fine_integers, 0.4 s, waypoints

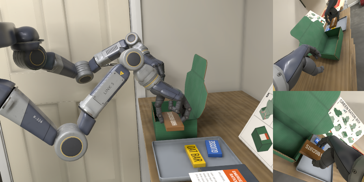R 609 -78 927, 3 0 -100, 100 -3 3, 50, tips 15 13 124, 23 77 125, 6 77 125, -10 42 56, -22 42 51. L 593 265 962, 11 -14 -98, -60 78 -18, 34, tips 15 -22 124, 24 -72 125, 7 -71 125, -10 -40 67, -21 -39 59. Base. Camera 472 -860 1247, 3 96 -27, 100 -5 -6
60889,-7818,92698,22371,21708,363,4971,1497,1258,12397,2332,7715,12520,590,7742,12520,-990,4212,5604,-2174,4162,5107,59349,26463,96169,-9928,29079,-2623,3424,1515,-2228,12436,2381,-7175,12513,657,-7130,12496,-986,-4035,6659,-2097,-3882,5928,0,0,0

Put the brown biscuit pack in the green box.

63393,2067,92698,22452,21610,421,3501,1574,2671,12233,2273,6973,12423,652,7006,12307,-990,4313,5604,-2089,4033,5229,59329,26449,96185,-9926,29063,-2655,3390,1447,-2214,12437,2376,-7195,12510,655,-7217,12500,-999,-4045,6740,-2076,-3933,5923,-2,4,3
